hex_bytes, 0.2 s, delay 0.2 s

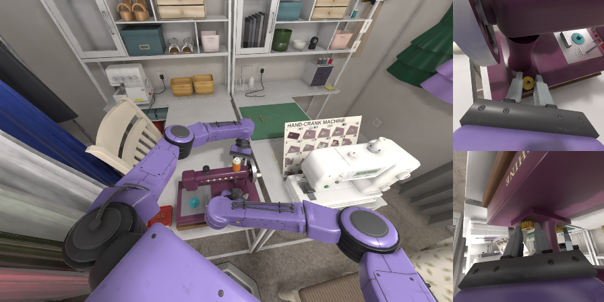R 65 596 293, 42 68 60, -83 2 56, 25. L 49 595 411, -19 70 -69, -97 0 26, 26. Base. Camera 720, 0 74 68, 100 0 0

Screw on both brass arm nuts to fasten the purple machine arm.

7F97F57E56387F56439AB8058037F59B48056389C2800800800
